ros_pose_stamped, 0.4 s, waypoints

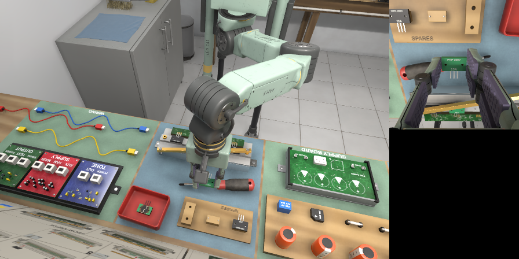R 812 97 98, 1 0 -100, 13 -99 0, 35. Camera 1102 182 622, -61 -24 -75, -36 93 -1
pose: {position: {x: 0.8124, y: 0.0971, z: 0.0979}, orientation: {x: -0.998, y: -0.063, z: -0.004, w: 0.001}}
gripper: {position: 0.0353}

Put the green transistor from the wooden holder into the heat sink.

pose: {position: {x: 0.7136, y: 0.0348, z: 0.1032}, orientation: {x: -0.998, y: -0.063, z: 0.001, w: -0.002}}
gripper: {position: 0.0305}
